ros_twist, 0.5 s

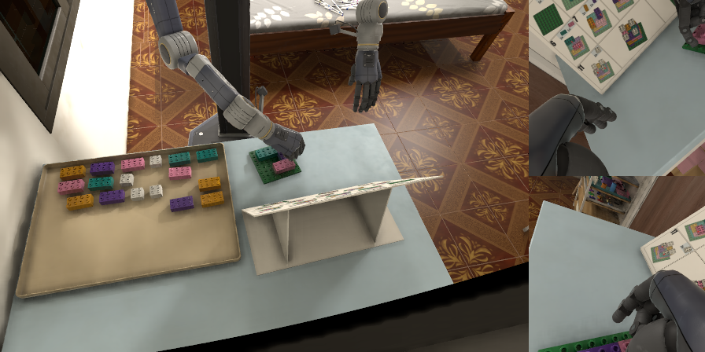R 453 207 42, -15 19 -97, 28 95 14, 23, tips 19 20 123, 15 73 126, 7 44 74, -10 40 66, -21 39 59. L 301 409 134, 0 0 -100, -100 0 0, 96, tips 15 12 123, 21 -106 124, 4 -106 125, -12 -107 122, -28 -104 102. Base. Camera 1063 82 836, -55 4 -84, 2 100 4

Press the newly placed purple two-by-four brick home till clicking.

right_twist: {linear: {x: 0.004, y: 0.002, z: 0.044}, angular: {x: 0.00, y: 0.00, z: 0.00}}
right_gripper: {position: 0.022}
right_thumb: {thumb_x: -0.007, thumb_y: 0.001, thumb_z: 0.002}
right_index: {index_x: 0.000, index_y: 0.000, index_z: 0.000}
right_middle: {middle_x: 0.000, middle_y: 0.000, middle_z: 0.000}
right_ring: {ring_x: 0.000, ring_y: 0.000, ring_z: 0.000}
right_little: {little_x: 0.000, little_y: 0.000, little_z: 0.000}
left_twist: {linear: {x: 0.002, y: 0.002, z: -0.002}, angular: {x: 0.00, y: 0.00, z: 0.00}}
left_gripper: {position: 0.096}
left_thumb: {thumb_x: 0.000, thumb_y: 0.000, thumb_z: 0.000}
left_index: {index_x: 0.000, index_y: 0.000, index_z: 0.000}
left_middle: {middle_x: 0.000, middle_y: 0.000, middle_z: 0.000}
left_ring: {ring_x: 0.000, ring_y: 0.000, ring_z: 0.000}
left_little: {little_x: 0.000, little_y: 0.000, little_z: 0.000}
cmd_vel: {linear: {x: 0.000, y: 0.000}, angular: {z: 0.002}}
